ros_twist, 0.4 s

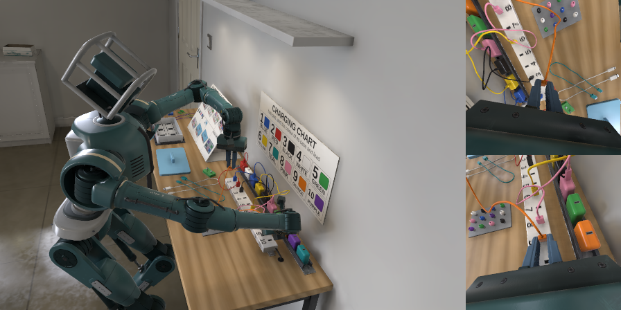R 584 -46 49, -25 65 -72, 94 35 0, 16. L 436 175 179, 4 -5 -100, -97 25 -5, 11. Base. Camera 440 -1056 910, 0 87 -49, 100 4 6

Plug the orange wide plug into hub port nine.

right_twist: {linear: {x: 0.000, y: 0.000, z: -0.009}, angular: {x: 0.00, y: 0.00, z: 0.00}}
right_gripper: {position: 0.000}
left_twist: {linear: {x: 0.000, y: 0.000, z: 0.000}, angular: {x: 0.00, y: 0.00, z: 0.00}}
left_gripper: {position: 0.000}
cmd_vel: {linear: {x: 0.000, y: 0.000}, angular: {z: 0.000}}
